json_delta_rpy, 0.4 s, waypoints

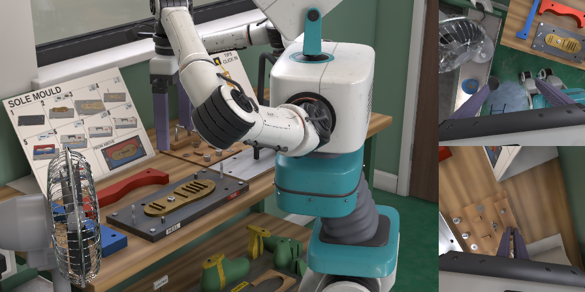R 526 -488 64, 1 0 -100, 58 -82 1, 9. L 301 300 359, 0 0 -100, 0 -100 0, 128. Base. Camera -152 1599 887, 25 -89 -38, -97 -26 -1

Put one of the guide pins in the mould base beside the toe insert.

{"right": {"position": {"x": -3.1, "y": 5.2, "z": 35.7}, "rotation": {"roll": 0.0, "pitch": 0.5, "yaw": 1.0}, "grip": 0.00}, "base": {"forward": -0.1, "left": 0.0, "turn_left": 0.0}}
